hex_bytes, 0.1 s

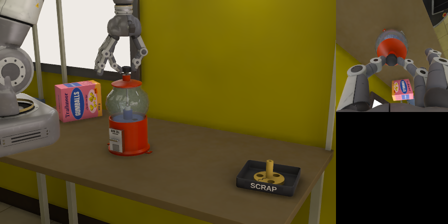R -146 294 1511, 0 100 0, -95 0 -31, 25, tips 0 -27 175, 30 95 177, 0 21 177, -30 94 176. Camera 591, 0 29 96, 100 1 0

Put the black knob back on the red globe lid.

7FF80080F7FF801847EE9800800800800800800800800800800800800
